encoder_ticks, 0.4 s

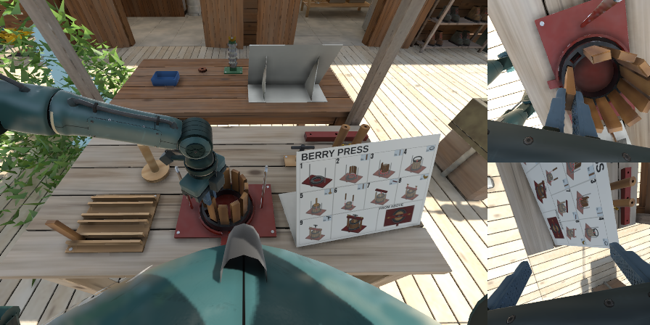R joints 132 104 -103 122 -90 99 -76, 337 -459 393, 35 1 -94, 93 7 35, 110. L joints 94 29 -114 110 86 -68 -37, 390 90 171, 0 0 -100, 87 -49 0, 11. Torso joints 467. Base. Head 0 49. Camera 108 0 632, 66 0 -75, 0 -100 0
3546,3228,878,3430,1028,3176,1188,110,3119,2373,748,3302,3022,1275,1622,11,467,0,0,2048,2048,2601

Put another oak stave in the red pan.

3546,3228,878,3430,1028,3176,1188,110,3101,2371,739,3295,3003,1287,1619,0,467,0,0,2048,2048,2600
